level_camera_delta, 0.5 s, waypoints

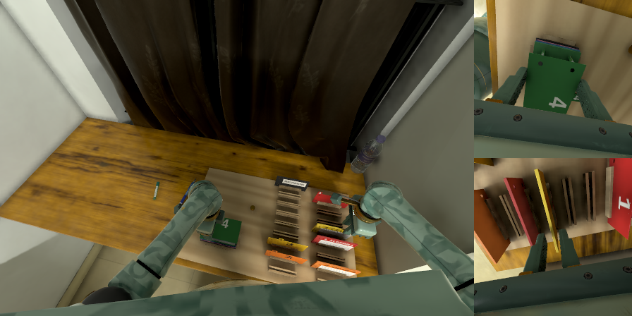R 358 681 230, 0 100 0, 22 0 97, 20. L -83 706 244, 0 100 0, 23 0 97, 75. Base. Camera 1540, 0 80 60, 100 0 0

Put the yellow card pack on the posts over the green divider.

R500540500501500500500 L493520501500500500497
